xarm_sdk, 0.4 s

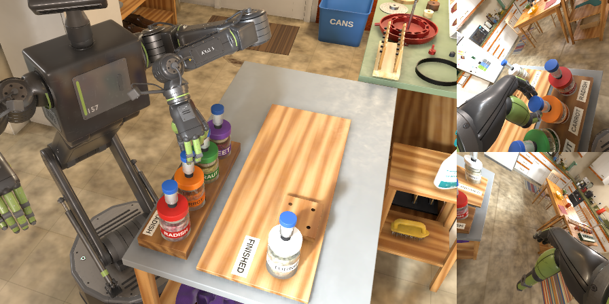R 359 -352 281, 0 0 -100, 100 0 0, 96, tips 15 -12 123, 21 106 124, 4 106 125, -13 107 122, -28 104 102. L 405 55 212, 0 1 -100, -98 18 0, 32, tips 16 -24 124, 24 -71 125, 6 -71 125, -10 -43 56, -22 -42 51. Base. Camera 1112 -414 991, -56 48 -68, 65 76 0
right.set_servo_cartesian([359.1, -351.9, 280.7, -179.9, -0.1, 90.0])
right.set_gripper_position(850)
right.move_thumb(14.9, -12.0, 123.1)
right.move_index(21.1, 105.6, 124.2)
right.move_middle(3.9, 106.3, 125.3)
right.move_ring(-12.5, 106.7, 121.6)
right.move_little(-28.2, 104.4, 102.2)
left.set_servo_cartesian([404.5, 54.6, 211.5, 180.0, 0.3, -100.3])
left.set_gripper_position(286)
left.move_thumb(15.6, -23.9, 124.1)
left.move_index(23.7, -71.5, 125.4)
left.move_middle(6.2, -71.0, 125.0)
left.move_ring(-10.0, -43.3, 55.6)
left.move_little(-22.1, -42.2, 50.9)
base.move(0.0, 0.0, 0.0)

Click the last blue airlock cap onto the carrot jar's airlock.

right.set_servo_cartesian([359.2, -351.8, 280.6, -179.9, -0.1, 90.0])
left.set_servo_cartesian([404.8, 56.2, 211.7, 180.0, 0.4, -100.3])
left.set_gripper_position(157)
left.move_thumb(16.5, -37.8, 120.8)
left.move_index(22.7, -64.1, 124.0)
left.move_middle(6.1, -64.1, 123.0)
left.move_ring(-10.1, -43.5, 55.4)
left.move_little(-21.7, -42.2, 51.0)
base.move(-0.1, -0.1, 0.0)
